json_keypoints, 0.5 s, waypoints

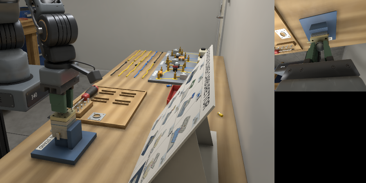R 404 -268 946, -4 0 -100, -6 -100 0, 21. Base. Camera 707 -832 1221, -18 92 -36, 98 20 1
{"arm": {"points": [408.4, -268.7, 1066.0, 405.2, -247.8, 946.1, 402.7, -288.7, 946.0]}, "base": [0.0, 0.0, 0.000]}

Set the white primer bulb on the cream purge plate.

{"arm": {"points": [420.6, -268.8, 1057.9, 408.1, -248.9, 938.6, 405.7, -287.5, 938.7]}, "base": [0.1, 0.0, 0.000]}
